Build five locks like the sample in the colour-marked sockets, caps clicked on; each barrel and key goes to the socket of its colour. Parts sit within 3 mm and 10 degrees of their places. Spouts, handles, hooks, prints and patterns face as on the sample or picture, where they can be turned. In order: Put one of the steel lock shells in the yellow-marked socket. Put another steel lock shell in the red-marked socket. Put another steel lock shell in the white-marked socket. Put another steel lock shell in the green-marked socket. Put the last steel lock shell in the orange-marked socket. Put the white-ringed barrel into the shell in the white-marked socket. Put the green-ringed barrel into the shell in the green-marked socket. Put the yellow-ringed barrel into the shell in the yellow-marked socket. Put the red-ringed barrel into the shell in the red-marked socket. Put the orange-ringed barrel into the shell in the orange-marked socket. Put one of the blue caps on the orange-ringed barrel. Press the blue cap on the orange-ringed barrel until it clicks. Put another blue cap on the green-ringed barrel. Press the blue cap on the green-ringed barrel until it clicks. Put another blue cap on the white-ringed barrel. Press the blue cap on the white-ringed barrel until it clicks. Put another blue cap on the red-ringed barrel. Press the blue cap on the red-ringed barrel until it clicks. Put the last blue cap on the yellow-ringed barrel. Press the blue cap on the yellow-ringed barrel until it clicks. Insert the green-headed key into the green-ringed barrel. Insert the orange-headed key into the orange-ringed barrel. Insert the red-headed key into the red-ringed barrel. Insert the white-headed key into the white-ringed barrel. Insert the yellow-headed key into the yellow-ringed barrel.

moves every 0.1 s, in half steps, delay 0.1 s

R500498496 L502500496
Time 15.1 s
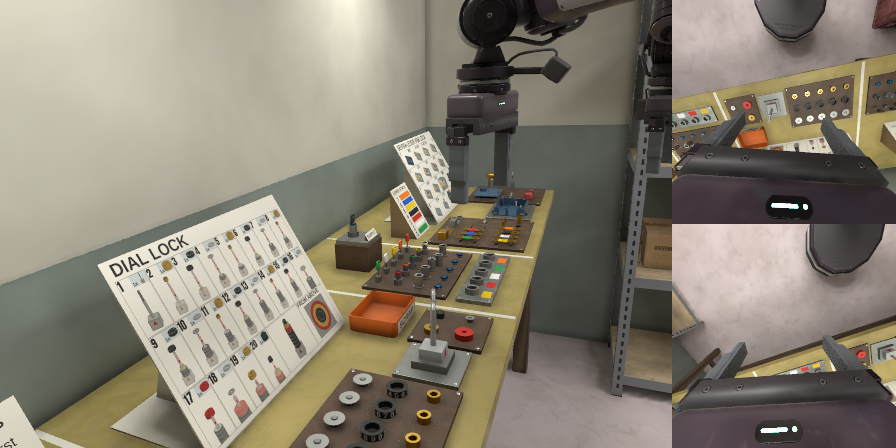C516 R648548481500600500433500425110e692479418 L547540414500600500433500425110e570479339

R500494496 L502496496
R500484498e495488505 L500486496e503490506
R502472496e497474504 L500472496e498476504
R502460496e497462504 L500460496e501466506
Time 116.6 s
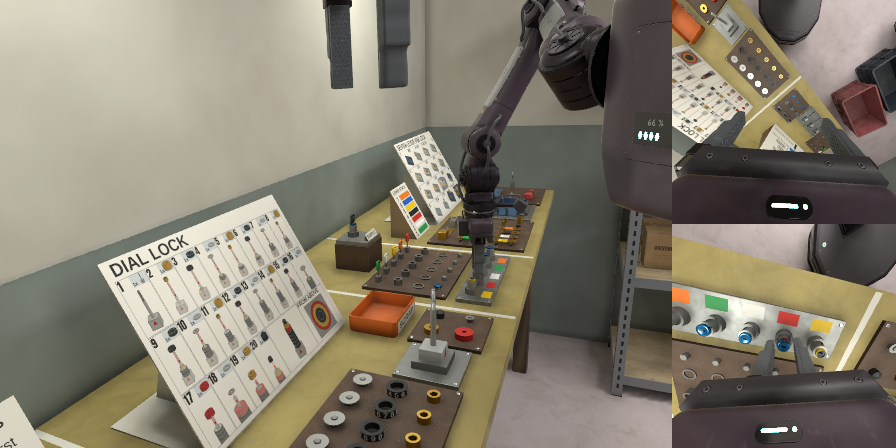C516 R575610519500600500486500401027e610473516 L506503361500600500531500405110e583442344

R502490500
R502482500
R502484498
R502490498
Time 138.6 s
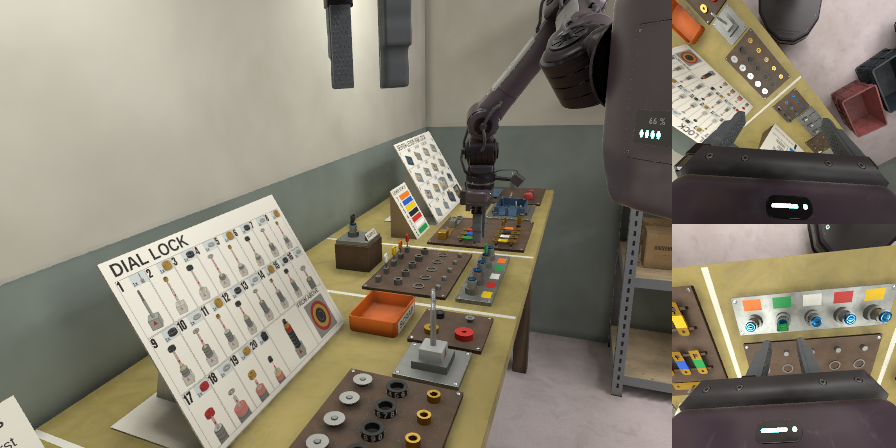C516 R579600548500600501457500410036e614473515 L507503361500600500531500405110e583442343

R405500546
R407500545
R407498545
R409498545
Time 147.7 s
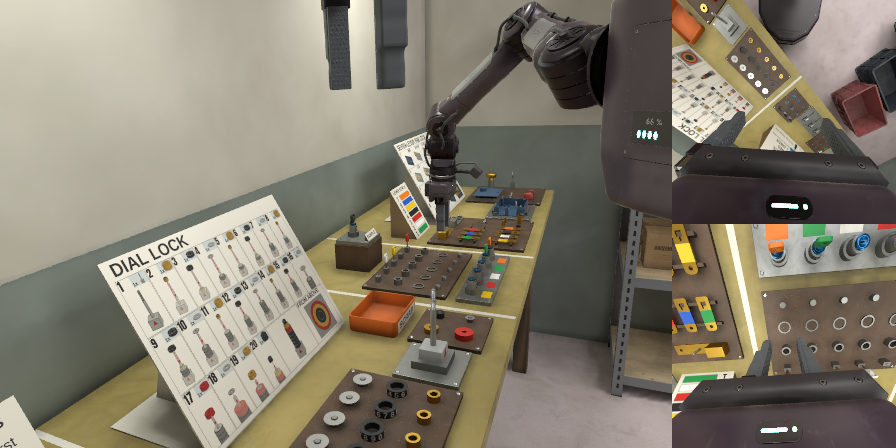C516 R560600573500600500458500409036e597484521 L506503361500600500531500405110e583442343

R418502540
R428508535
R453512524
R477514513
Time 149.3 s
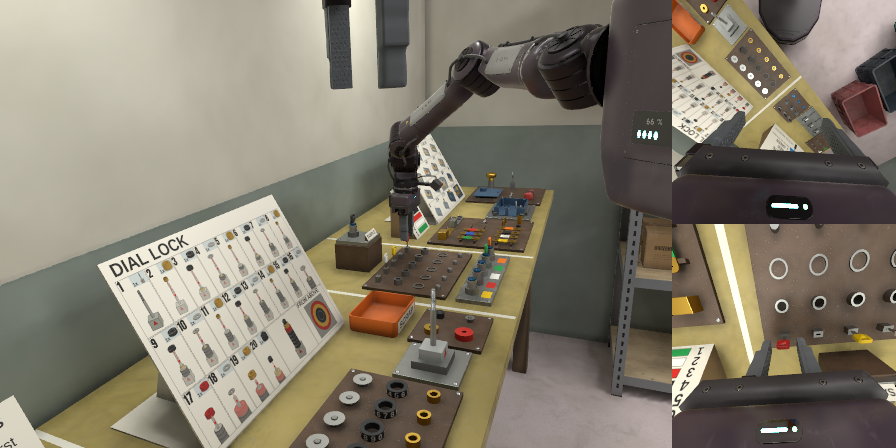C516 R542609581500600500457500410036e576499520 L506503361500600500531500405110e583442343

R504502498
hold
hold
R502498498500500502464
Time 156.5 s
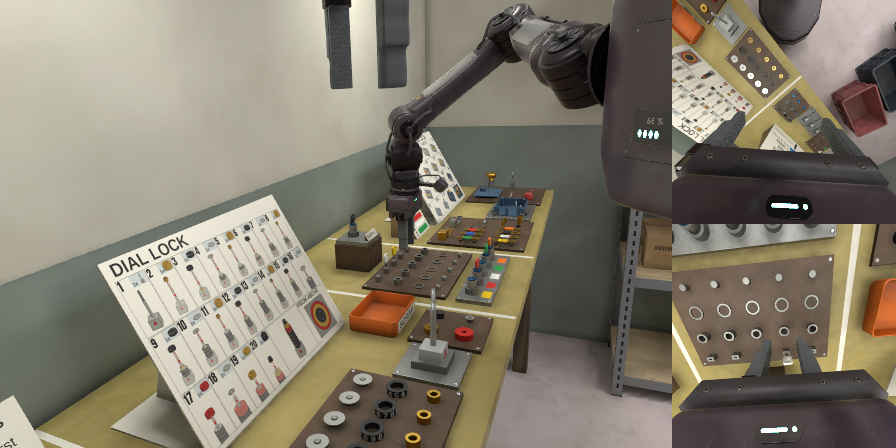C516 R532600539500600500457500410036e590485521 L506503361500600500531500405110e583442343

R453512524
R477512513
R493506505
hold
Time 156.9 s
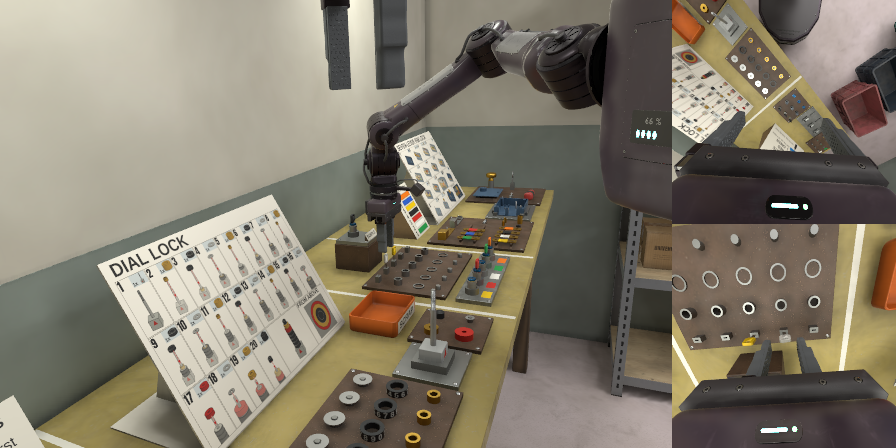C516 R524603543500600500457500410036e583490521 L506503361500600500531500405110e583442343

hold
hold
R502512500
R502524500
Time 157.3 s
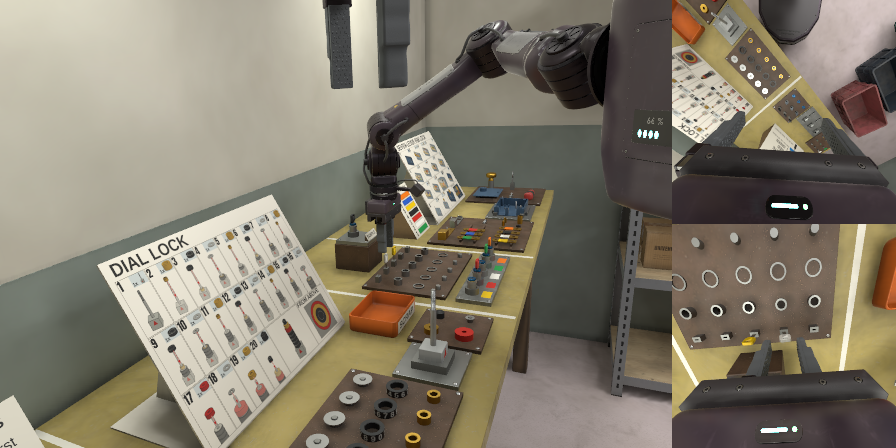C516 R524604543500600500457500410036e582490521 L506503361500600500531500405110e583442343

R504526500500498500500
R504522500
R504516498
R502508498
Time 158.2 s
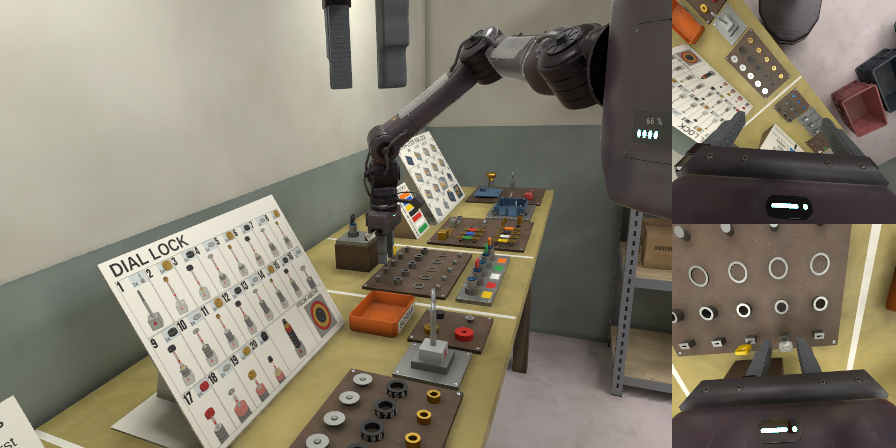C516 R524610543500600500457500410036e580492521 L506503361500600500531500405110e583442343

hold
hold
hold
hold
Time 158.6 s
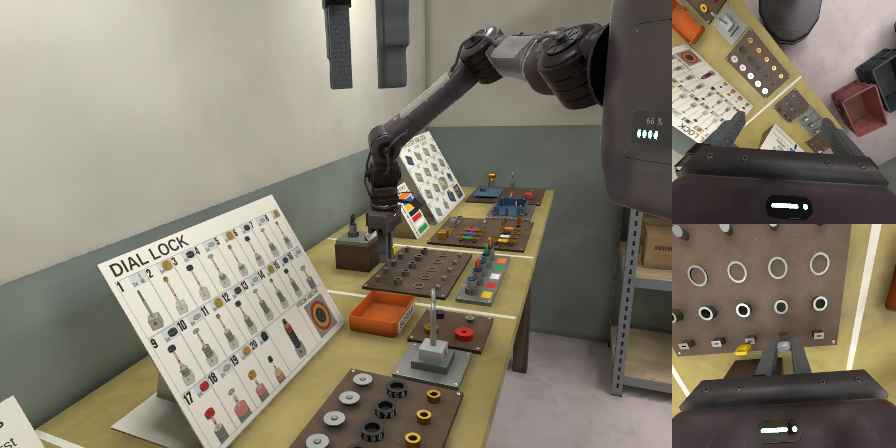C516 R524610543499600500457500410018e580492521 L506503361500600500531500405110e583442343

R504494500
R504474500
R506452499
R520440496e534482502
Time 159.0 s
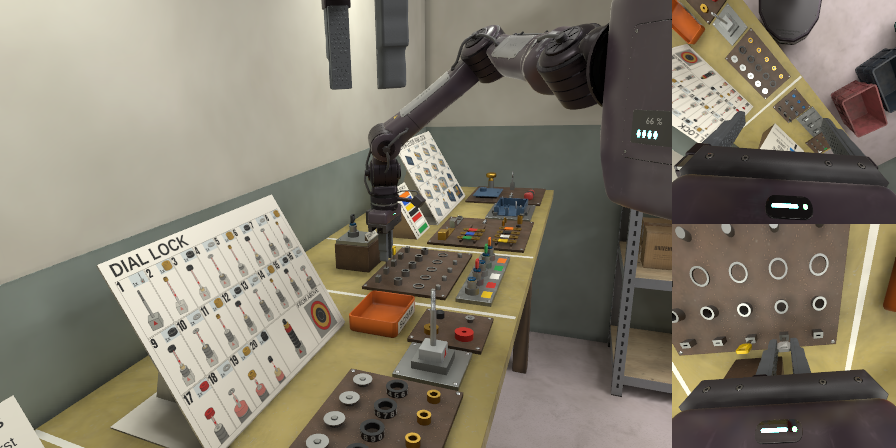C516 R525607543499600500457500410018e583490521 L506503361500600500531500405110e583442343

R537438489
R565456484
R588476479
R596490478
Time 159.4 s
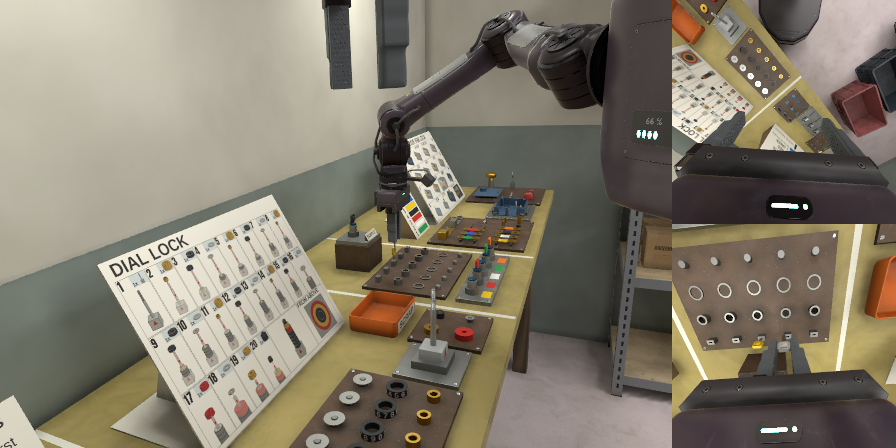C516 R535596541499600501457500410000e597481520 L506503361500600500531500405110e583442343

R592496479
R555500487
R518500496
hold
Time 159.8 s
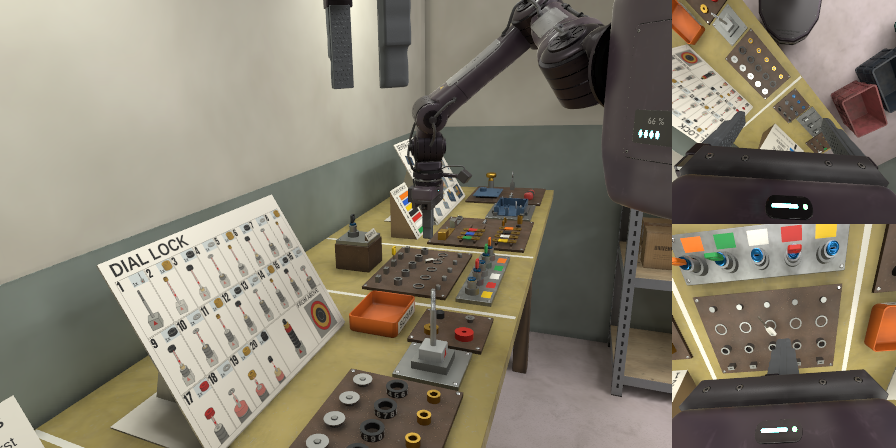C516 R550595538499600500457500410000e605477518 L507503361500600500531500405110e583442343

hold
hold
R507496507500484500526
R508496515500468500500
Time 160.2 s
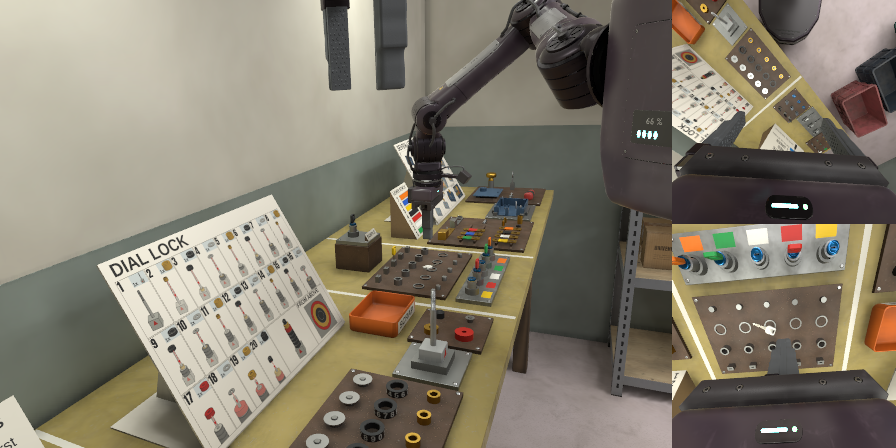C516 R550595538500600500459500409000e605476518 L506503361500600500531500405110e583442343

R506498519500462500500
R506500517500462500500
R506502517500462502500
R506504517500462500500
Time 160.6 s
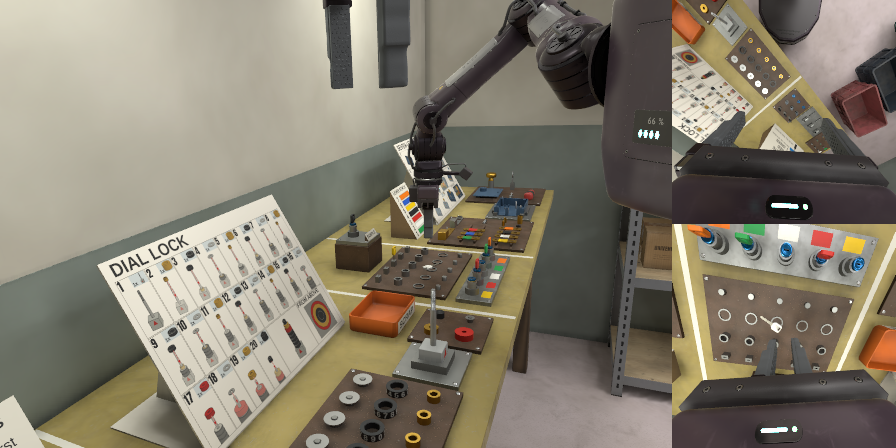C516 R551595542499600500487500401026e602475518 L506503361500600500531500405110e583442343

R506508513502464500500
R505514509502464500500
R505516507500462500500
R503518506500462500500
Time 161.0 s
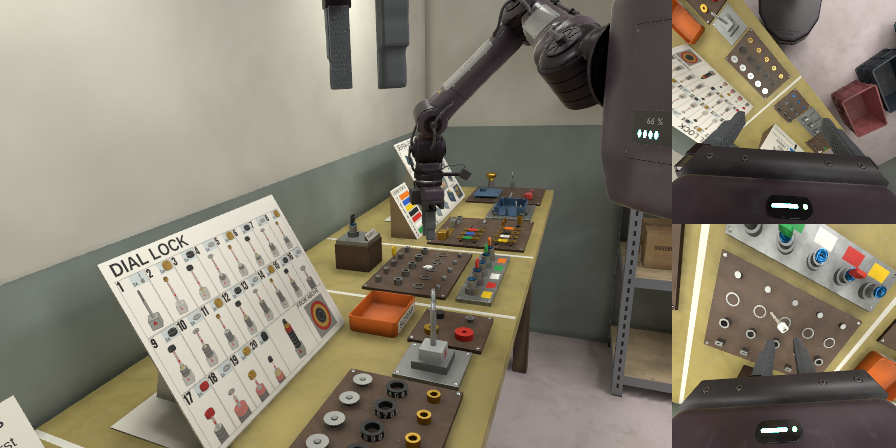C516 R552598545500600500516500401026e598475518 L506503361500600500531500405110e583442343

R502518502500464500500
R504518500500464500500
R504518500500462502500
R504518500502464500500
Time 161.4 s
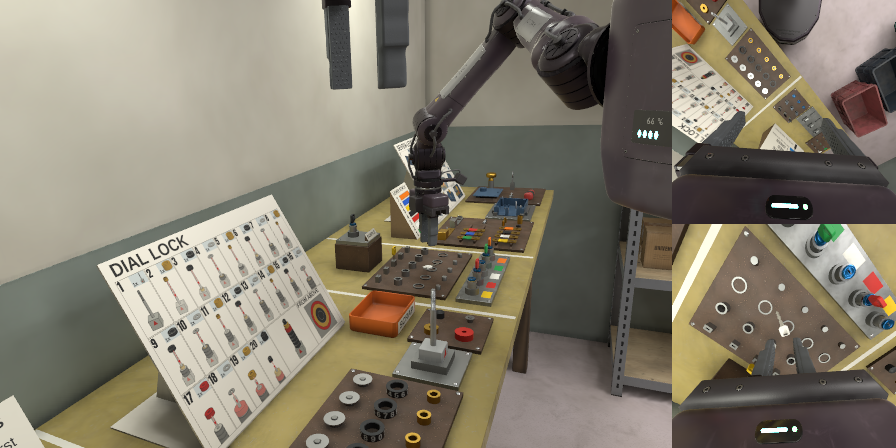C516 R552603546500600500543500410026e594476518 L506503361500600500531500405110e583442343

R502526498502474500500
R502532498500482500500
R502532498
R502526500
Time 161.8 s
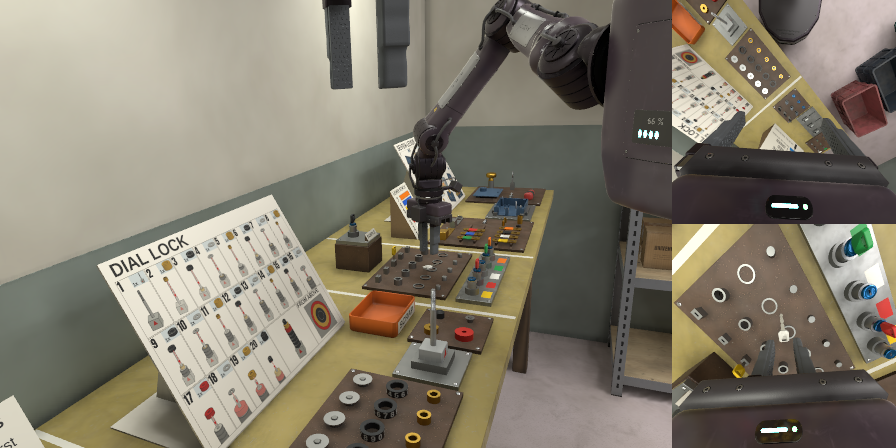C516 R552609546500600500559500420026e590479519 L506503361500600500531500405110e583442343

R502514500500500502500
hold
R502498498
hold
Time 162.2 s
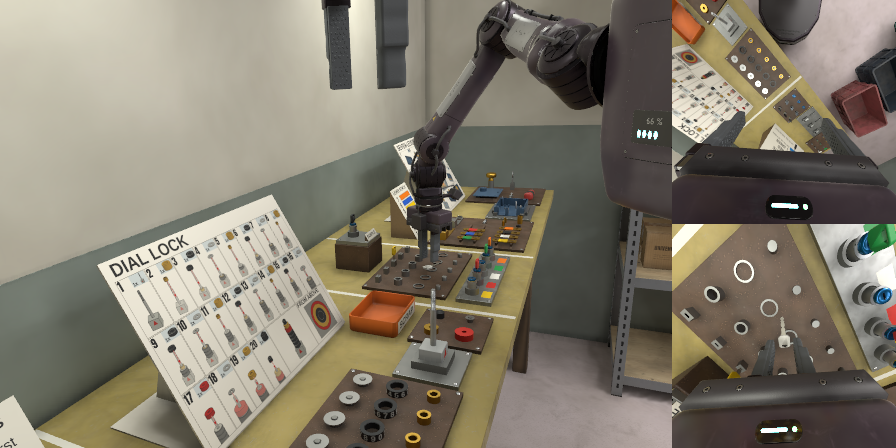C516 R552612546500600500560500420026e589480520 L506503361500600500531500405110e583442343

hold
hold
hold
R500498498
hold
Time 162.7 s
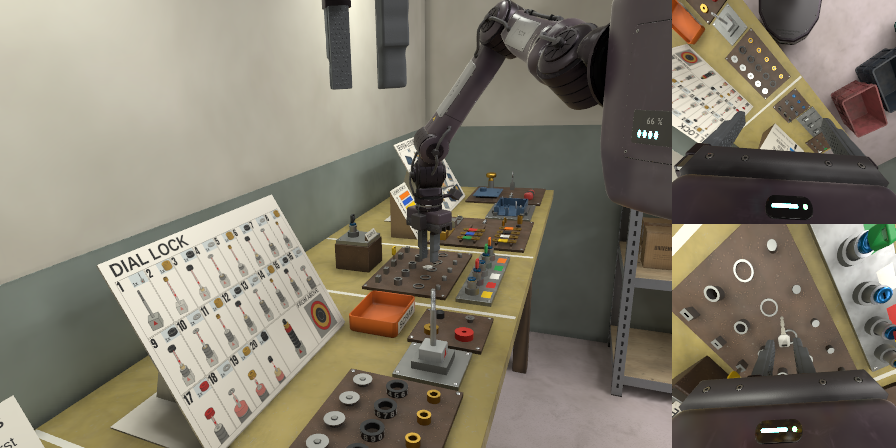C516 R551612546500600500560500420026e589481520 L506503361500600500531500405110e583442343

hold
hold
R504512500
R504526500
R502524500
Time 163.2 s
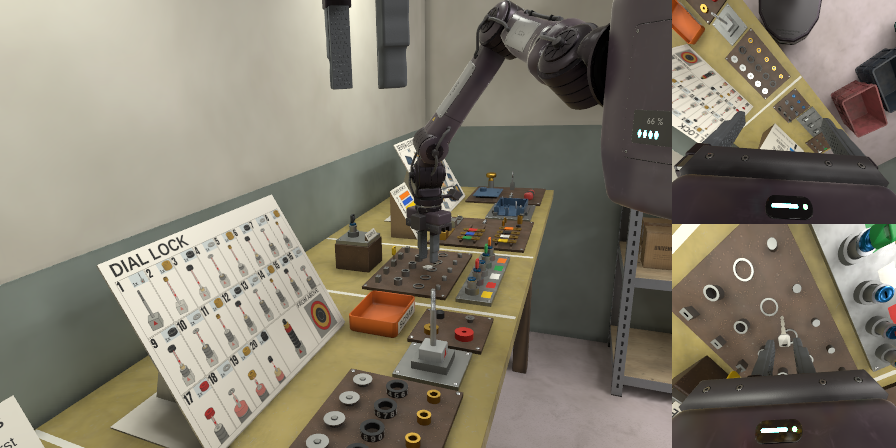C516 R551614546499600500560500420026e588483520 L506503361500600500531500405110e583442343

R502516500
R504506500
hold
hold
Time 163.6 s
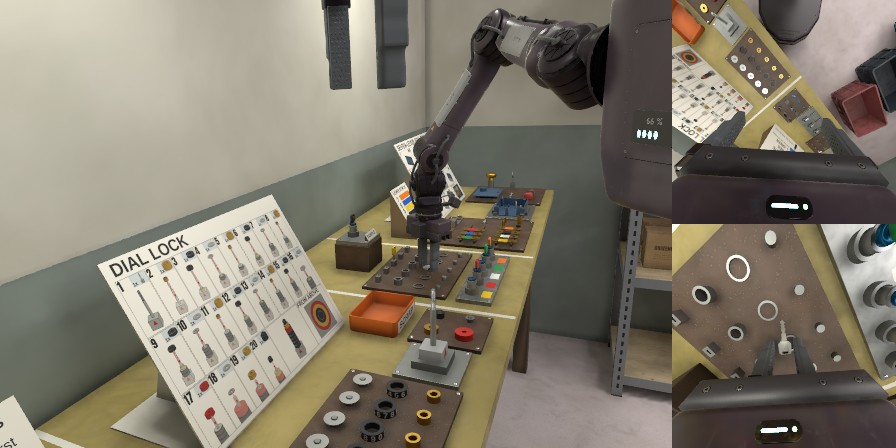C516 R551618546500600500560500420026e586484520 L506503361500600500531500405110e583442343

R502498498500500500497
hold
hold
hold
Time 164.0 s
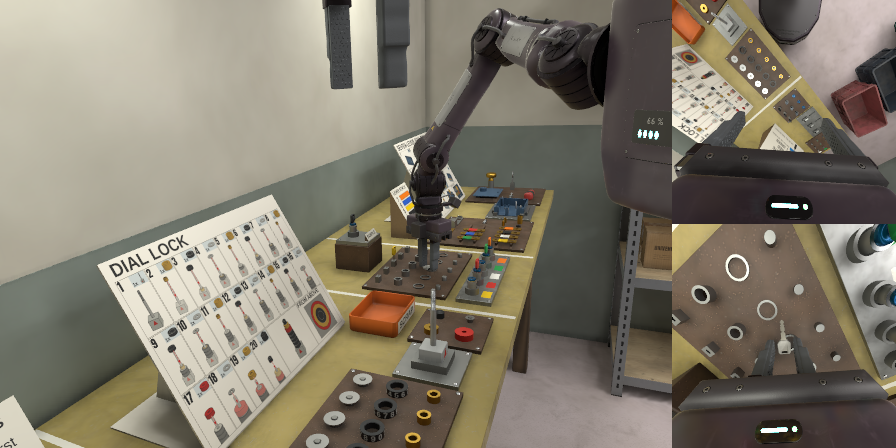C516 R551618546500600500559500420026e586484521 L506503361500600500531500405110e583442343

hold
R504498498500500500497
hold
R502498500500500500497
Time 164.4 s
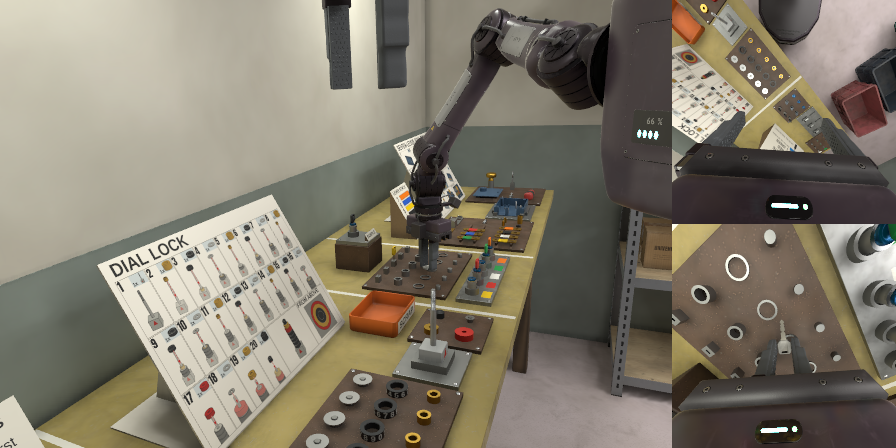C516 R551618546500600500560500420020e586484521 L506503361500600500531500405110e583442343

R502498500
R502498498500500500497
hold
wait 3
R502472500
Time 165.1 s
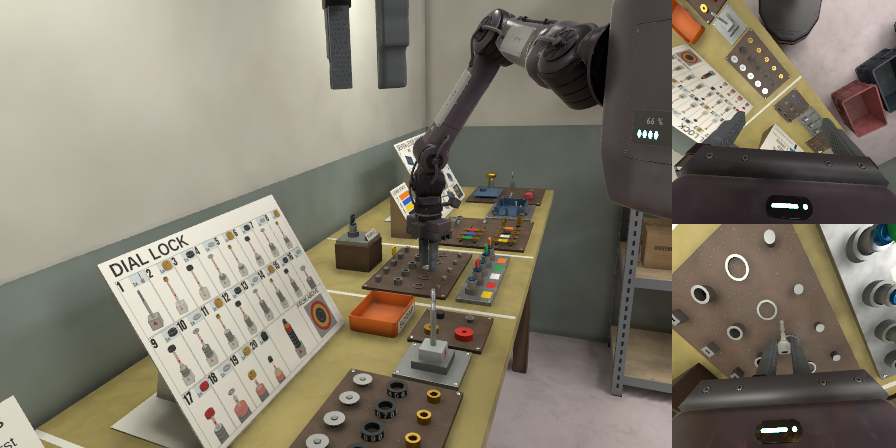C516 R551618546500600500559500420018e586484520 L506503361500600500531500405110e583442343

R502446500
R504432498
R503432494500504502500e535466490
R503442488497514506500e541474491
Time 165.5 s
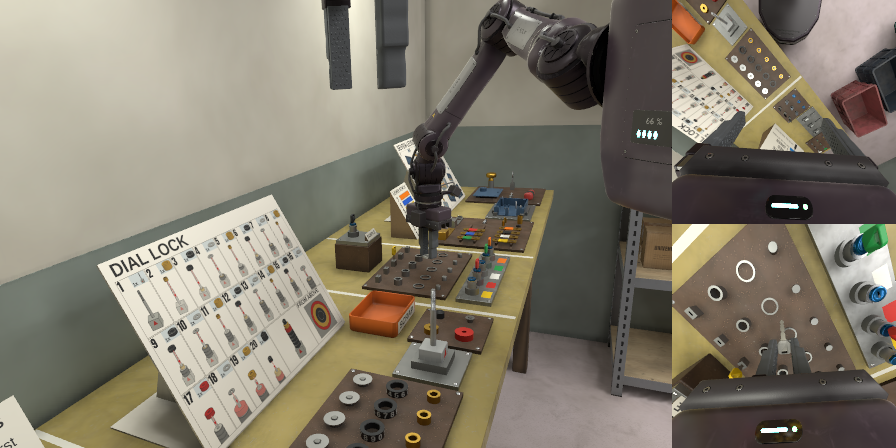C516 R552606546500600500559500419018e593476518 L506503361500600500531500405110e583442343

R499458478493524511500
R500474468492530515500
R499486460492532517500
R501492456492534517500
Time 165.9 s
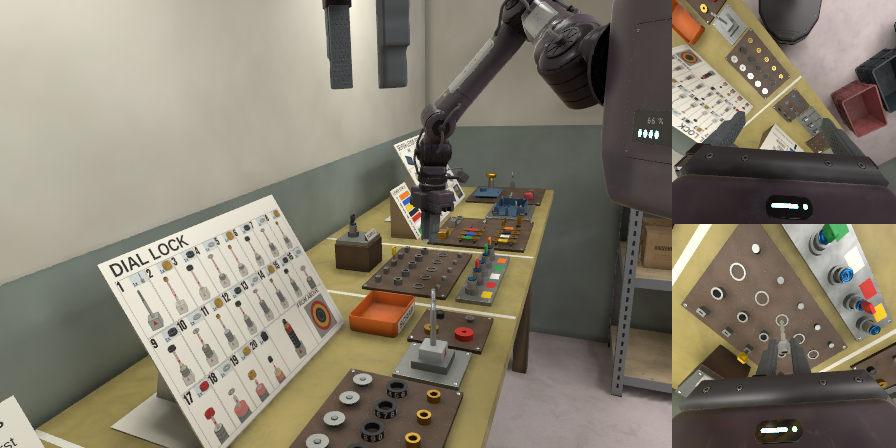C516 R551599540490599496543501410018e604472516 L506503361500600500531500405110e583442343

R500496454494532517500
R498498454496532517500
R498498454496532517500
R498498454496532519500
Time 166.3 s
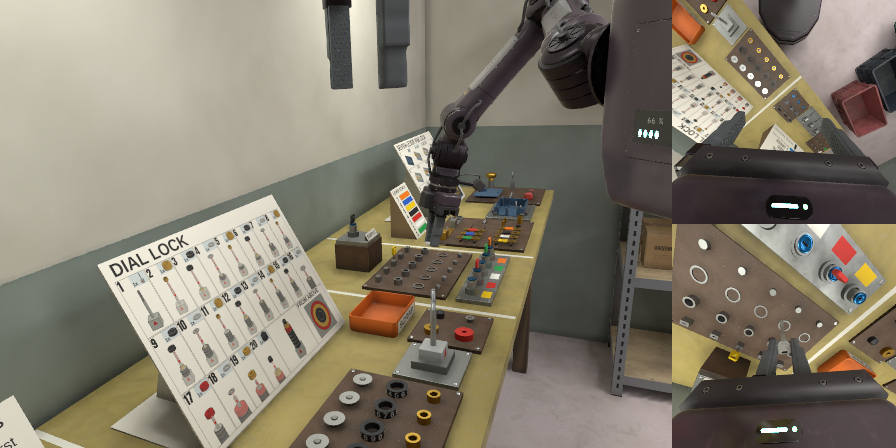C516 R551598530477597496518501402018e615472514 L506503361500600500531500405110e583442343

R500500454498532518500
R500498454500532518500e525498489
R498498454500530518500e501486492
R498498454502530518500e486484498
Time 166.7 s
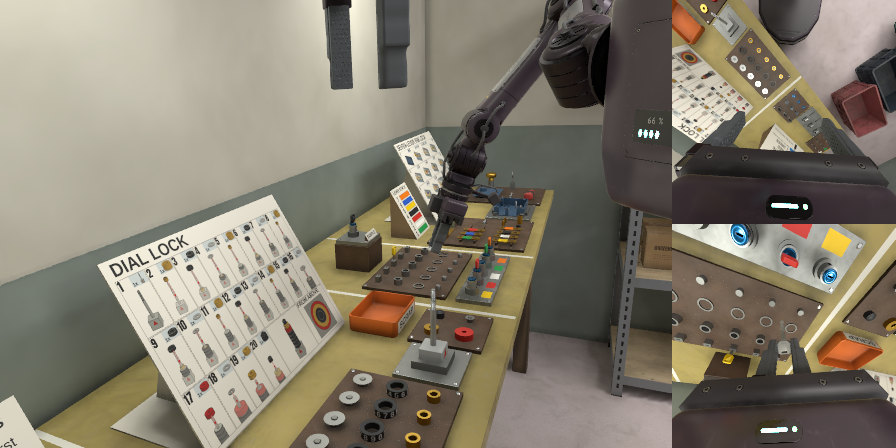C516 R550598520463593503494500400018e620472512 L506503361500600500531500405110e583442343

R501500456504532518500e478488503
R501508456504532516500e467500514
R501516460504530516500e454518524
R502528469504526516500e443536531
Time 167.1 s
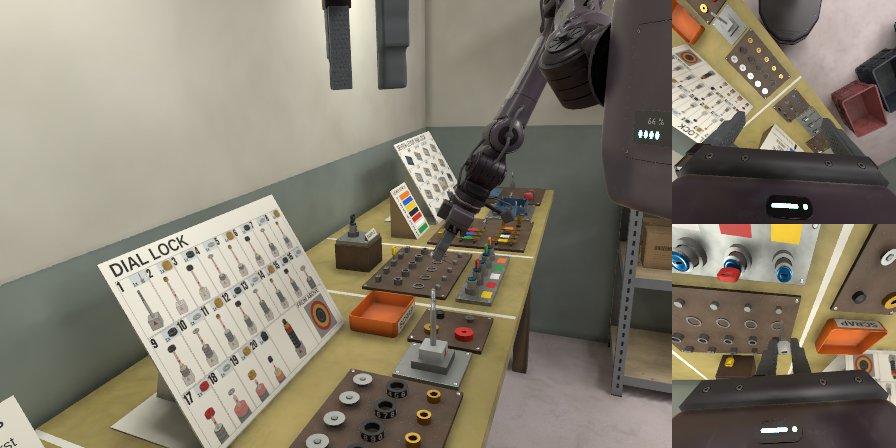C516 R550599510454587515470500405018e614471514 L506503361500600500531500405110e583442343

R504540479505522511500e434548536
R505546489503512506500e427550531
R505546495e428548521
R506540497502500502500e439542515
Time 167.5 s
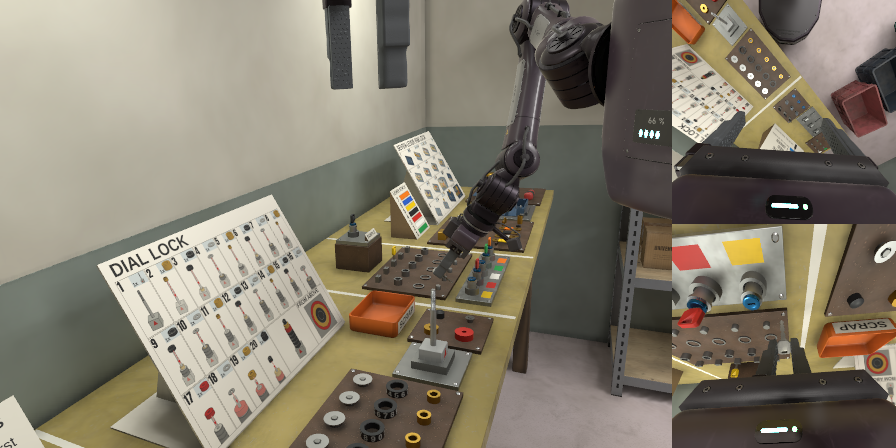C516 R551609507451584523457500410018e598482520 L506503361500600500531500405110e583442343

R504528498e457532509
R504514498500500500500e478512505
L506498497
hold
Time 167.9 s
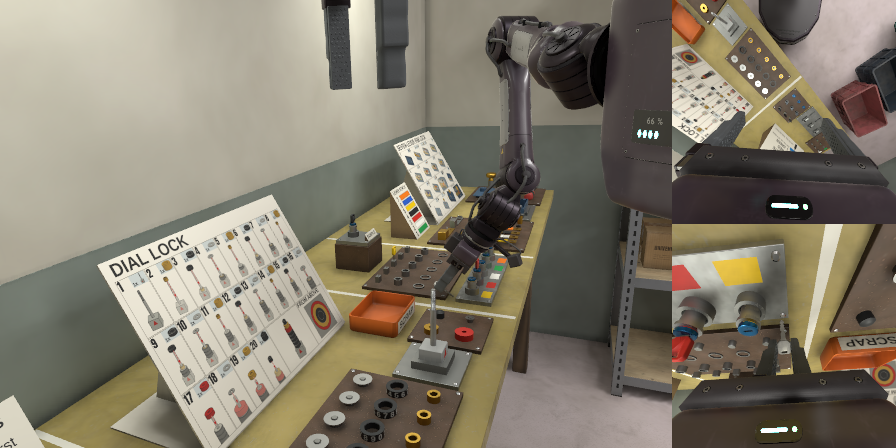C516 R551614507451584524457500410018e592486521 L506503361500600500531500405110e583442343

hold
R504500498
R506502497e486506500
R508502497e480502500
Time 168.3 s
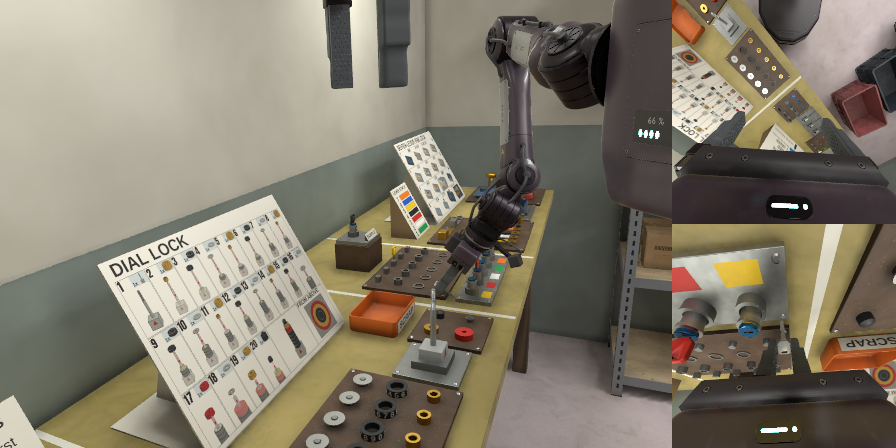C516 R551615506450584524457500410018e591486521 L506503361500600500531500405110e583442343

R508502497e482502500
R505502495e484506500
R506500497e486502500
R507496495495500495500e500486496
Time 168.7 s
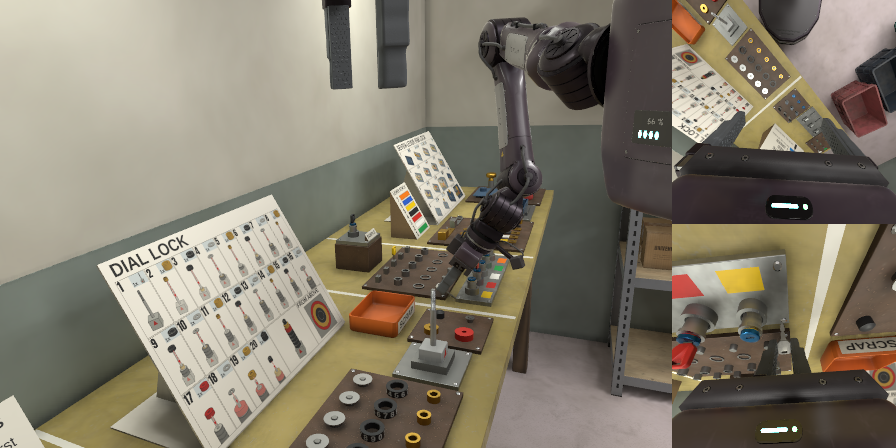C516 R552615506450583524457500410018e587487521 L506503361500600500531500405110e583442343

R509494495492500487500e517468494
R509492495492500485500e523466493
R509492495494500485500
R509494495494500485500
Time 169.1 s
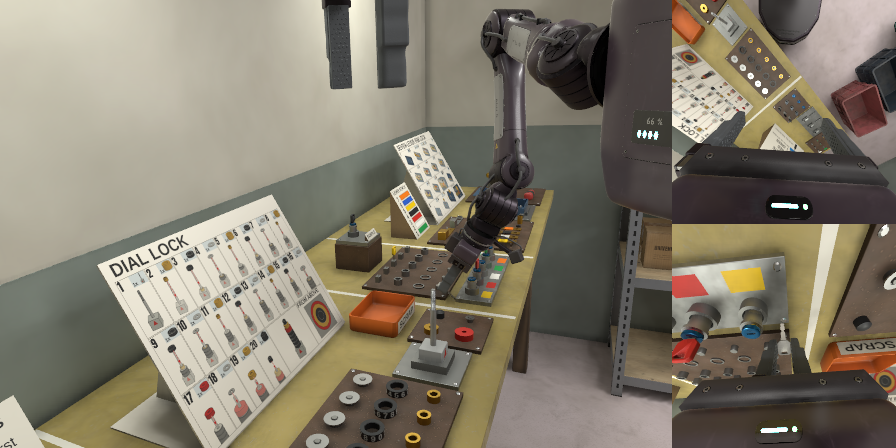C516 R553614506458589520457500410019e591480520 L506503361500600500531500405110e583442343

R508494497492500485500
R508494497492500485500
R510494497492500485500
R509494495492500485500
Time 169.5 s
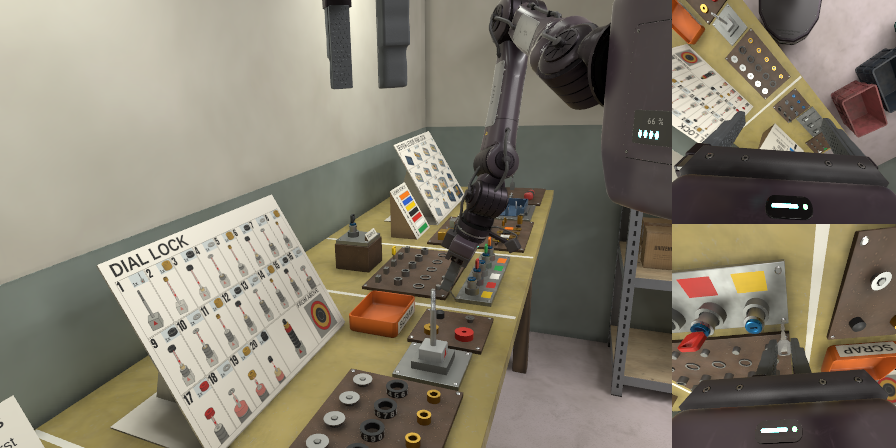C516 R554613505469594515457500410019e594476519 L506503361500600500531500405110e583442343

R509494495492500485500
R509496495492500485500
R510498497494500485500
R510498497494500485500
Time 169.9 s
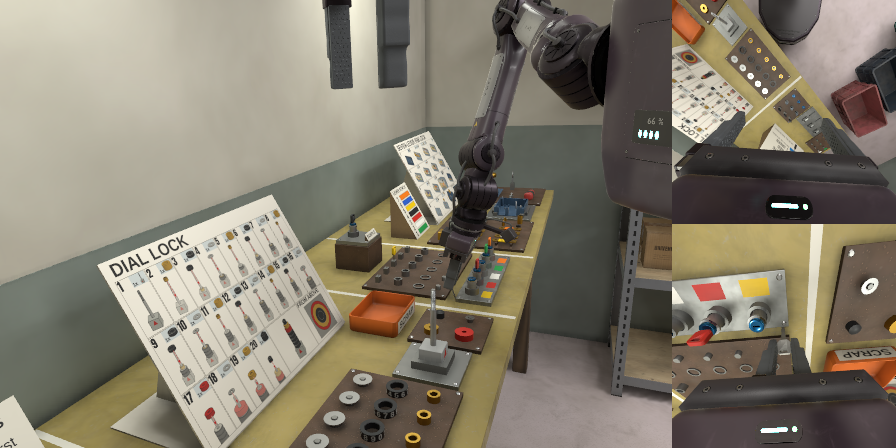C516 R556613504481598509457500410019e594475518 L506503361500600500531500405110e583442343

R509496495492500487500
R511498493492500487500
R509498495492500485500
R509498495492500485500
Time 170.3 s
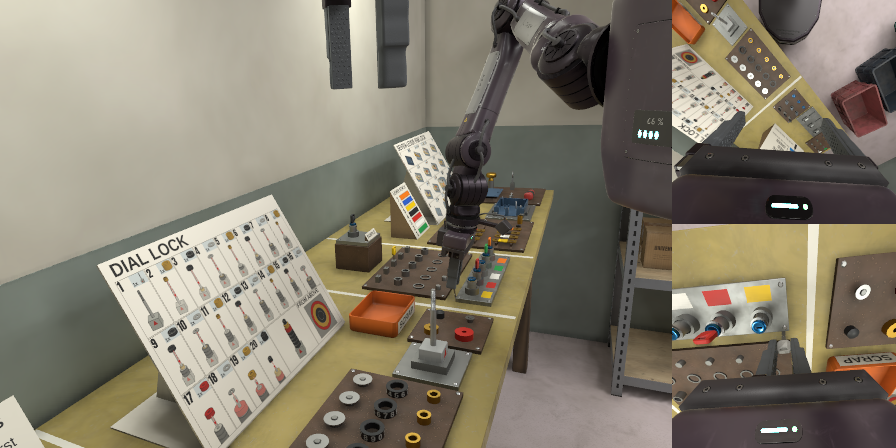C516 R558612503492600504457500410018e593475518 L506503361500600500531500405110e583442343

R510498497494500487500
R508500497497500490500
R508500497
hold
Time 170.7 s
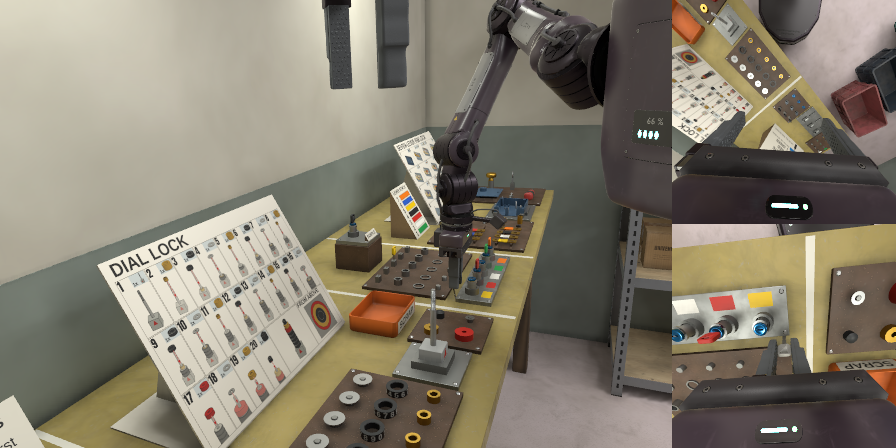C516 R559612503500600500457500410018e592476519 L506503361500600500531500405110e583442343

hold
hold
hold
R504502498500500500491
